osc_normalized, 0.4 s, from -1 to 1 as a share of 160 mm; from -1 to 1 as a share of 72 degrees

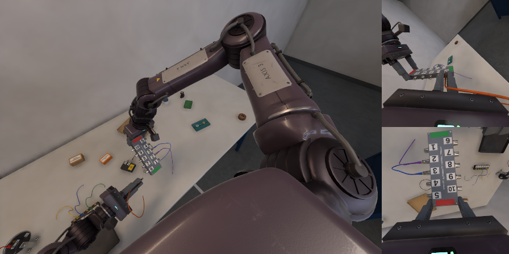R 550 -67 311, 26 31 -91, -26 93 24, 60. L 390 10 260, 30 -93 -20, -62 -3 -79, 7. Camera 117 -44 846, 50 -38 -78, -60 -80 0

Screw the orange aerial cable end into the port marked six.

[-0.001, 0.026, 0.011, -0.022, -0.012, 0.035, 0.10, 0.109, -0.091, -0.119, -0.068, 0.201, 0.042, 1.00]
